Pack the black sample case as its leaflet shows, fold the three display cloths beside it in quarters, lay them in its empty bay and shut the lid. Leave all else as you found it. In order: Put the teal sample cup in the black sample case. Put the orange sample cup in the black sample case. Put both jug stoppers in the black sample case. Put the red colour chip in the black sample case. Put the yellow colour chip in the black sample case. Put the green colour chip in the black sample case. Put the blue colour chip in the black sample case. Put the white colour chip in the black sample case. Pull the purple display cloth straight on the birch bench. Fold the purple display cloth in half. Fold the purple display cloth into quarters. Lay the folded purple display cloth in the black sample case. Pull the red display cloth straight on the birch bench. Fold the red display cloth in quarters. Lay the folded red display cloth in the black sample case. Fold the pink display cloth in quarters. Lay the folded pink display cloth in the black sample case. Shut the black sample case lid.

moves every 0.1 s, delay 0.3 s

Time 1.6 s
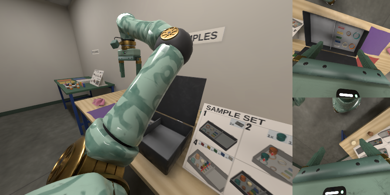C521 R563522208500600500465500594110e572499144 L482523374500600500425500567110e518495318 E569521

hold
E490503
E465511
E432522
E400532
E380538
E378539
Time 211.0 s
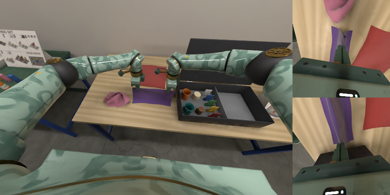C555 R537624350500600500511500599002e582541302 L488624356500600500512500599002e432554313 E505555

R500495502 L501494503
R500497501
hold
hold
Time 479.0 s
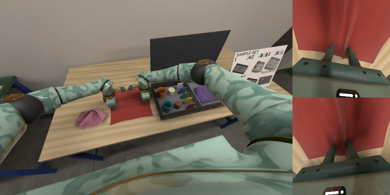C555 R498651348500600500479500598029e555562320 L447652337500600500521500402037e410565284 E486555

R501503499500500500491 L500503500500500501490
R501502499500500500491 L500503500500500500490
R500502500500500500495 L500502500500500500491
R500503500 L500502500501500500494
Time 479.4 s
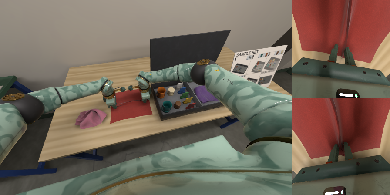C555 R498651348500600500479500598009e555562320 L447652337500600500522500402018e410565284 E486555

L500502500500500500495
L500503499500500500500
hold
hold
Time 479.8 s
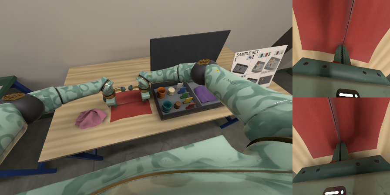C555 R498651348500600500479500598003e555562320 L447652337500600501522501402002e410565284 E486555

R501502500
hold
hold
R500503500 L499502499
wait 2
L500503500
R501502499
hold
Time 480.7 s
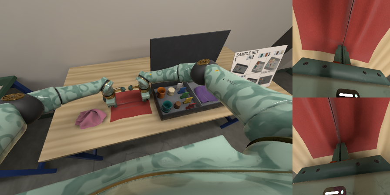C555 R498651348500600500479500598003e555562320 L447652337500600501522501402002e409565284 E486555

R501503500
hold
L499502499
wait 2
L500503499
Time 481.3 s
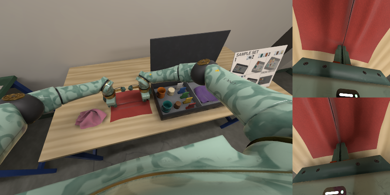C555 R498651348499600500479500598003e555562320 L447652337500600501522501402002e409565284 E486555

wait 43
R501503500500500500510 L499502500500500500511
hold
L500502499
hold
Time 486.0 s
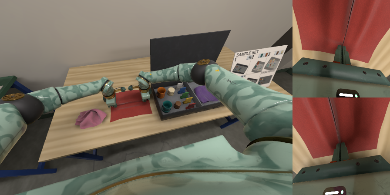C555 R498651348499600500479500598010e555562320 L447652337500600501522501402013e409565284 E486555

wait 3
L500503499
hold
hold
R500502499500500500494 L500503499499500500493
R500503499500500500494 L500503499499500500493
L499502500500500500495
R501503500500500500495
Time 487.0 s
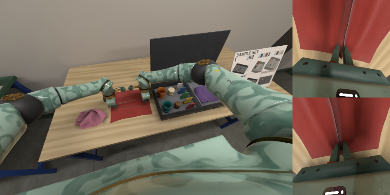C555 R498651348499600500479500598013e555562320 L447652337500600501522501402012e410565284 E486555

hold
L500503499
hold
hold
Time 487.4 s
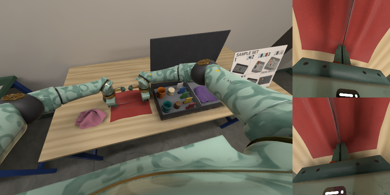C555 R498651348499600500479500598003e555562320 L447652337500600500522500402002e410565284 E486555

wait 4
R500501500 L499501500
R500499500 L499499500
R501495500 L500495499
R501491500 L500491499
R501487499 L500487499
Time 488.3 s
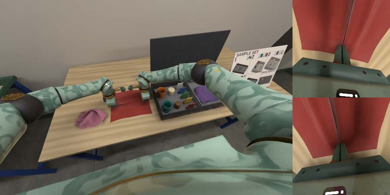C555 R498651348499600500479500598003e555562320 L447652337500600500522500402002e409564283 E486555

R501485499 L500484500
R500483500500500499500 L500482500
R500481500 L499481500
R501480499 L499480500
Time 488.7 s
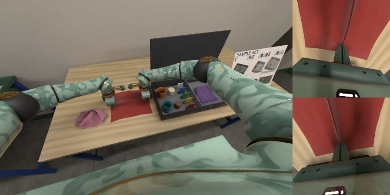C555 R498646348499600500479500598003e557559321 L447646337500600501521501402002e407561284 E486555

R501480499 L500480499
R501480499 L500480499
R500480500 L500481500
R500480500 L499481500
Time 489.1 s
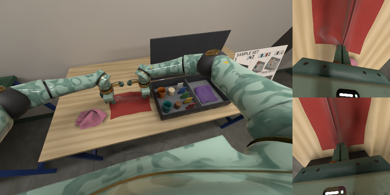C555 R498638348500600500479500598003e559553323 L447638337500600501522501402002e405556284 E486555

R500481499 L500480499
R501480500500501500500 L500480499
R501480500 L500480500
R500482500 L500482500
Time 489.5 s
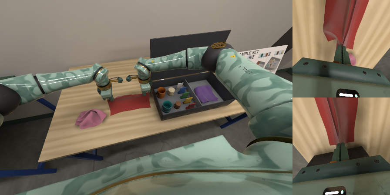C555 R498629348500600500479500598003e561548323 L447630337500600501522500402002e403551284 E486555

R500484499500500499500 L499483500
R501486499 L499486499499500500500
R501489499 L500489499
R501493500 L500493499
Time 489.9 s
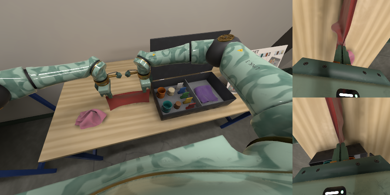C555 R498621348500600500479500598003e562543324 L447622337500600500521500402002e401546284 E486555

R501496500 L500495500
R500498500
hold
hold
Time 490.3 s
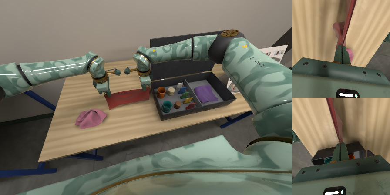C555 R498618348500600500479500598003e563541324 L447618337500600500521500402002e401544284 E486555

hold
hold
hold
hold
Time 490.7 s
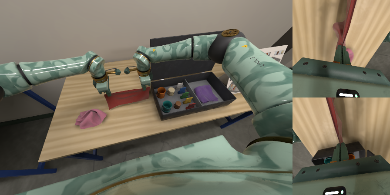C555 R498618348500600500479500598003e563541324 L447618337500600500521500402002e401544284 E486555

hold
hold
hold
hold
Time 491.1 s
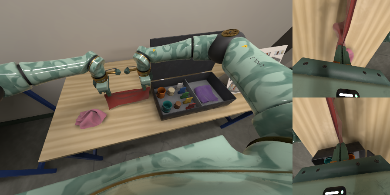C555 R498618348500600500479500598003e563541324 L447618337500600500521500402002e401544284 E486555

hold
R501500499 L500501499
R501502498 L500502498
R502505496 L500505496501501501500
R502507495501500500500 L501507494
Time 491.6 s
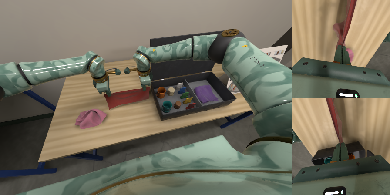C555 R498618348500600500479500598003e563541324 L447618337500600500521500402002e401544284 E486555

R503508493 L501508492501500500500
R503508490501500500500 L501508490502500500500
R504507488502500501500 L502508487502500501500
R504506486503499501500 L502507485502500501500
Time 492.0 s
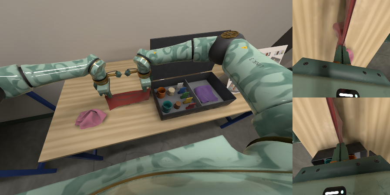C555 R499621346500600501479499598003e564542324 L448621335500600501521501402002e400546283 E486555

R505505484503500500500 L503505484503500501500
R504504483503500500500 L503504483
R504504483502500500500 L502504482502499501500
R505504483502500500500 L503505482503500501500
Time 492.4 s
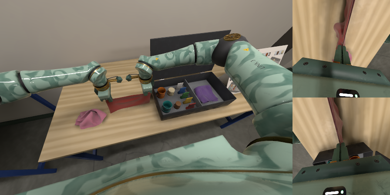C555 R500624340499600505479495598003e567544324 L449624329499600505520505402002e397547281 E486555

R505505483503500500500 L503506483503500501500
R504506484503500501500 L503507484503500501500
R504508485503500501500 L502508485503500501500
R504510486504500500500 L502510486503500501500
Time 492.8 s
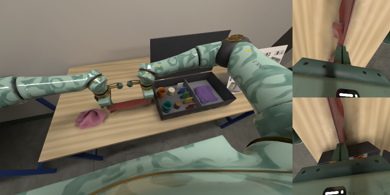C555 R502626333498600509479491597003e569544323 L450626322498600509520510403002e394548278 E486555

R504511487504500500500 L502511487503499501500
R503512488504500501500 L501512488503499501500
R503512490503500501500 L501512489503500501500
R503510491503500500500 L501510491503500501500
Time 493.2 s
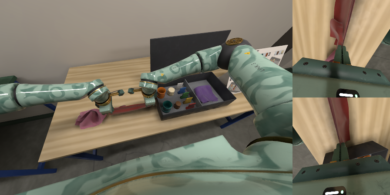C555 R503630327497599514479486597003e571547323 L452631316497599514520514403002e393551277 E486555

R502507493 L501507493502500501500
R502504496 L500504495502500501500
R502501498501501500500
R501500499
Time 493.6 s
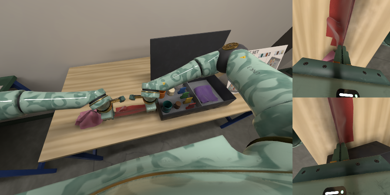C555 R504635323496598518479482596003e570550322 L452635313496598518520518404002e392554276 E486555

hold
hold
hold
R501501499 L499502498
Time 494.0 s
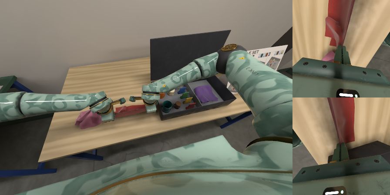C555 R504635323496598519480481596003e570550322 L452635312496598519520520404002e392554276 E486555

R502503497501500500500 L500504497
R502506495502500500500 L500506495502500501500
R503508493503500500500 L501509493503500501500
R503511491504500500500 L501511490503499501500
R503513490504500501500 L501513489503499501500
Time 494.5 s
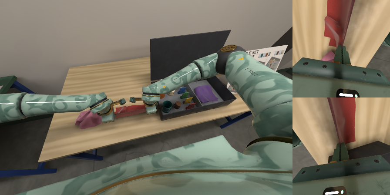C555 R504637322496598520479480596003e570551322 L453637311496598520520521404002e392555275 E486555

R503513489504500501500 L501514489503500502500
R503513489504500500500 L502513489504500502500
R504512490504500500500 L502512488504499501500
R503511489504500501500 L502511488503499501500e506500505
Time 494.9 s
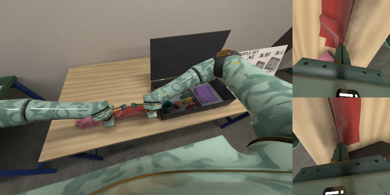C555 R505642318494597525480474594003e570556321 L453642307495597525520525405002e393559275 E486555

R502509488503500501500e489499501 L503509489503500501500e514485517
R503508489503500500500e479488505 L502508489503500501500e520474524
R503506491503500500500e474482506 L501507490502500501500e525472526
R503504492502500500500e473481505 L500505491501500501500e528473524
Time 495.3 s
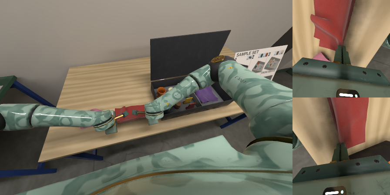C555 R506647313493595530480469593003e567558321 L455647302493595530520531407002e396559277 E486555

R503503494e478485503 L499502494e525478517
R502502497501500500500e485490501 L499501496500499501500e519484512
Re492495500 Le511492506
hold
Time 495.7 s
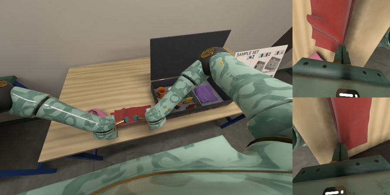C555 R507649310493594533480466592003e556551323 L455649299493594533520533408002e407548286 E486555

hold
hold
R500499500500500500500 L500499500500500500500
hold
hold
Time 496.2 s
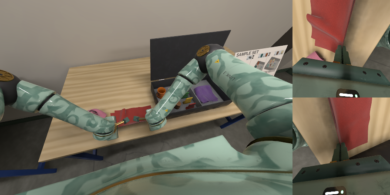C555 R507650309492594533480466592003e554550323 L455650298493594533520533408002e409546288 E486555

L500500499
L500500500
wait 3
R501500499500500499524 L499500499500500500524
R502500499500501499500 L499500498
